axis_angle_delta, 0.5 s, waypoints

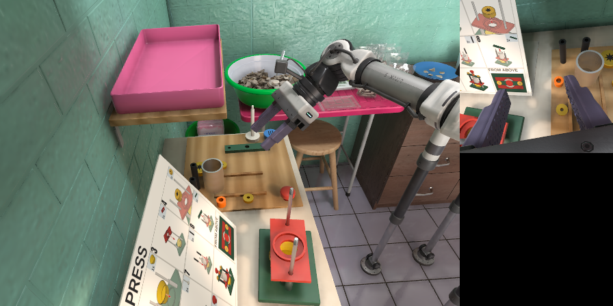R 741 -77 254, 75 3 -66, 2 -100 -2, 60. Base. Camera 919 444 678, -15 -74 -65, -97 23 -5

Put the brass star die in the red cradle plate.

position: 6.3 -14.5 -10.9; rotation: -0.01 -0.10 0.99 21.0
base: 0.0 0.0 0.0
